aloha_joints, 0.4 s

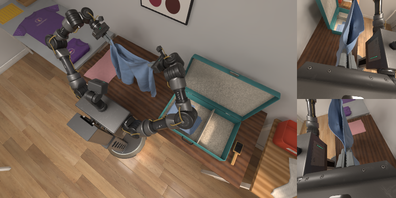R joints 146 42 -96 92 -50 64 100, 427 -138 557, 1 77 -64, 100 -1 0, 3. L joints 151 43 -105 87 -52 72 91, 431 184 562, -1 -76 -64, -100 2 0, 4. Torso joints 638. Base. Camera -15 -450 1261, 31 24 -92, 56 -83 -3
[2.641, 0.752, -1.834, 1.520, -0.905, 1.254, 1.588, 0.03, 2.551, 0.726, -1.671, 1.599, -0.875, 1.114, 1.749, 0.03, 0.638, 0.000, 0.000, 0.000]

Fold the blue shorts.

[2.647, 0.863, -1.716, 1.663, -0.928, 1.220, 1.688, 0.05, 2.544, 0.806, -1.551, 1.746, -0.871, 1.068, 1.874, 0.00, 0.638, 0.000, 0.000, 0.000]
